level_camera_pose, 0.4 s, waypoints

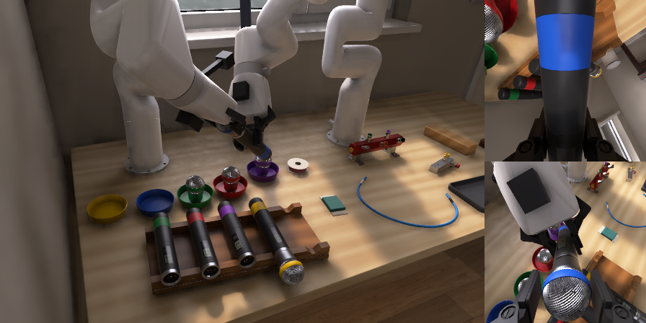R -23 327 695, 45 68 58, 81 -3 -58, 56. L 28 402 761, 0 67 -74, 90 -33 -29, 34. Camera 585, 2 52 85, 100 -4 0
R494582424545568558581497442056 L507600440500567426590467471034

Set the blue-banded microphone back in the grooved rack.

R495582424545568558517558420057 L507600440500567426590467470000
